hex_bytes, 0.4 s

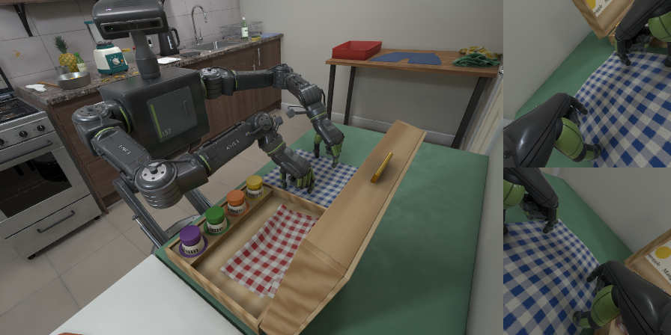R 98 490 604, 0 100 0, 91 0 -42, 41, tips 14 9 124, 15 85 125, 6 44 74, -10 40 66, -21 39 60. L 216 491 744, 0 100 0, -56 0 83, 41, tips 14 -8 125, 15 -85 125, 6 -44 74, -10 -40 66, -21 -39 59. Base. Camera 505, -5 56 83, 100 8 0

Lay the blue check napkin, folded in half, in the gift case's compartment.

80280A7F7800800800C568138CB7EE80C7207F18008007E58027FD7E37FD8017E68008008008008008009CA8017CD7FE7FA8097F8800800800800800800800800800800800800
